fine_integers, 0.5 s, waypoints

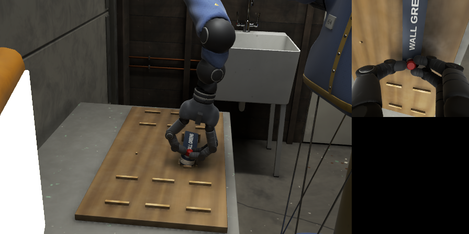R 639 137 49, 17 -5 -98, -95 25 -18, 11, tips 0 -19 159, 15 16 160, -15 12 160. Base. Camera 865 1174 606, -16 -91 -38, -99 16 4
63867,13690,4932,-18452,24003,-2274,1076,0,-1927,15862,1517,1626,16043,-1517,1172,15977,0,0,0

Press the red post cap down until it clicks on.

63400,13651,4921,-18450,23999,-2278,0,0,-1429,15663,1517,1129,15849,-1517,896,15806,0,-2,0
